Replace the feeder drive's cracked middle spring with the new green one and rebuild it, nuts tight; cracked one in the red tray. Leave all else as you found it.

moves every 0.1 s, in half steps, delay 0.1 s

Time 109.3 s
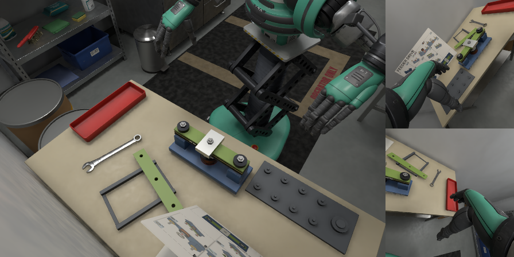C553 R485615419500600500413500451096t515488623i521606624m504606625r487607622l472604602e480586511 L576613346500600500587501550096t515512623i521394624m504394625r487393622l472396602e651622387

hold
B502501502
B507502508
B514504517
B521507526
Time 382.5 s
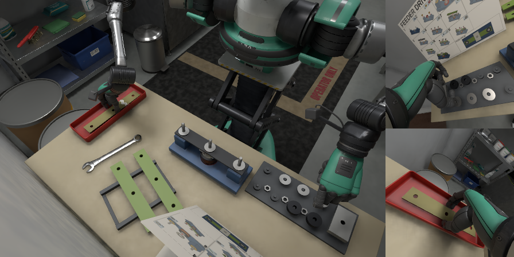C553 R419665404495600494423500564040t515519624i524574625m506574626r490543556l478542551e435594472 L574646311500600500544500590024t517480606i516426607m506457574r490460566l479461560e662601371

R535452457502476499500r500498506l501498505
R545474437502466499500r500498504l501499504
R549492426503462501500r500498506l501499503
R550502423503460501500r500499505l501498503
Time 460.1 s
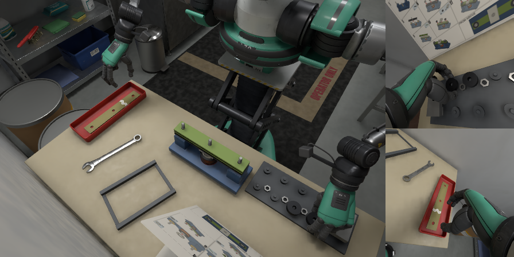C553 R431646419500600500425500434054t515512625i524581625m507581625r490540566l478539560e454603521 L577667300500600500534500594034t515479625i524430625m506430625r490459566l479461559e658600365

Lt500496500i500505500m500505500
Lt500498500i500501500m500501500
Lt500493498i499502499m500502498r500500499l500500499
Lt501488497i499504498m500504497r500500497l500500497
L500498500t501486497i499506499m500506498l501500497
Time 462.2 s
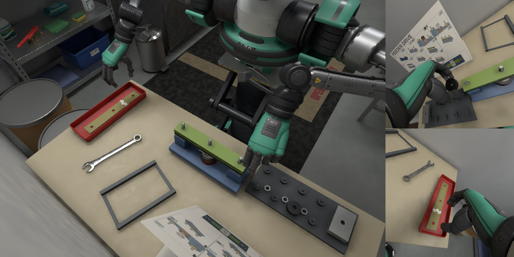C553 R431646419500600500425500434054t515512625i524581625m507581625r490540566l478539560e454604521 L531635332500600500550500587029t515476624i523432625m506432625r490457556l478458551e625593338

L410498562501508502500e397480469
L410500562500508500500
L412498562500508500500
L412500562501510502500
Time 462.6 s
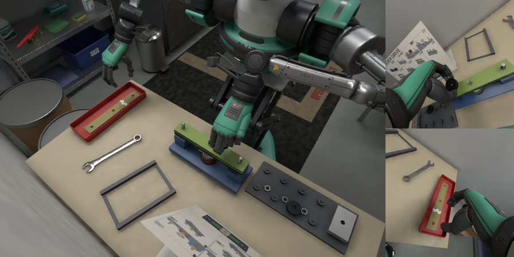C553 R431646419500600500425500434054t515512625i524581625m507581625r490540566l478539560e454603521 L512634345501600500555500584029t515476624i523432625m506432625r490457556l478458551e602590333

L416498560501508502500e397492502
L422500555500508500500e405488510
L442506541
L462512527499504503500
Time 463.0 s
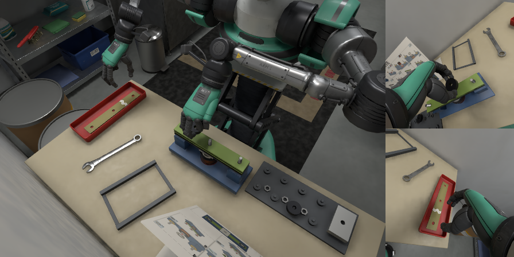C553 R431647419500600500425500434054t515512625i524581625m507581625r490540566l478539560e454604521 L497635355501600500559499580029t515476624i523432625m506432625r490457556l478458551e586589333

L484512514
hold
hold
hold
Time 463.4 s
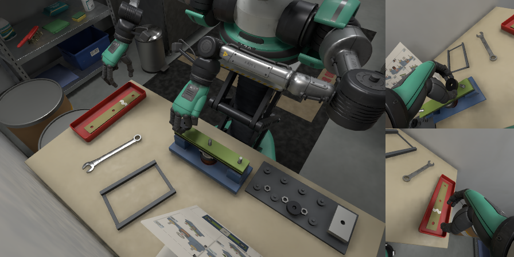C553 R431646419500600500425500434054t515512625i524581625m507581625r490540566l478539560e454604521 L492637359500600500561500579029t515476624i523432625m506432625r490457556l478458551e580589334

hold
hold
hold
L502500499
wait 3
L499500503
L498500505
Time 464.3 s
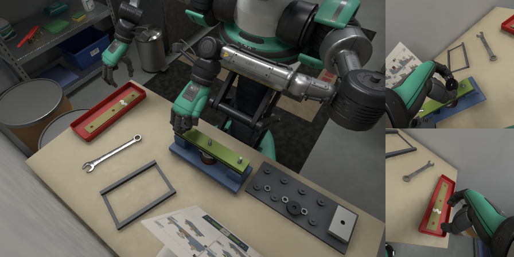C553 R431646419500600500425500434054t515512625i524581625m507581625r490540566l478539560e454604521 L492637359500600500561500579029t515476624i523432625m506432625r490457556l478458551e581589334

L495502509
L495502509
L495502509
L495502509
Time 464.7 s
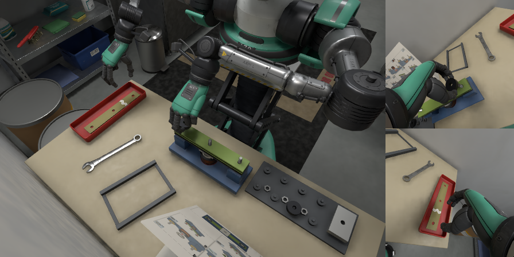C553 R431646419500600500425500434054t515512625i524581625m507581625r490540566l478539560e454604521 L491637361500600500561500579029t515476624i523432625m506432625r490457556l478458551e579589335

L494504510
L494504510
L495502509
L495502509
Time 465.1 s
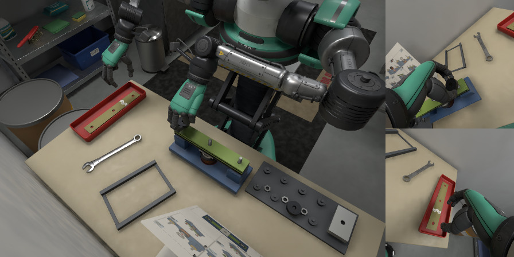C553 R431646419500600500425500434054t515512625i524581625m507581625r490540566l478539560e454604521 L489638363500600500561500579029t515476624i523432625m506432625r490457556l478458551e576590335

L496504506
L499504503t500486497i500506499
L500504500
hold
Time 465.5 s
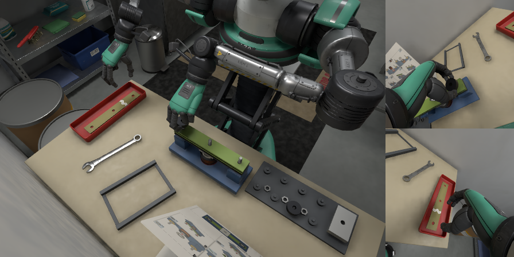C553 R431646419500600500425500434054t515512625i524581625m507581625r490540566l478539560e454604521 L489639363500600500561500579029t515476624i524432625m506432625r490457556l478458551e576590335

hold
L501500502
hold
L500502500
L500502500
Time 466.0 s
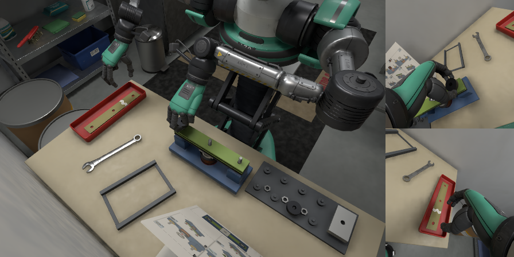C553 R431646419500600500425500434054t515512625i524581625m507581625r490540566l478539560e454604521 L489640364500600500561500579029t515476624i524432625m506432625r490457556l478458551e576591335

hold
L500500500
L500502500
L500504500
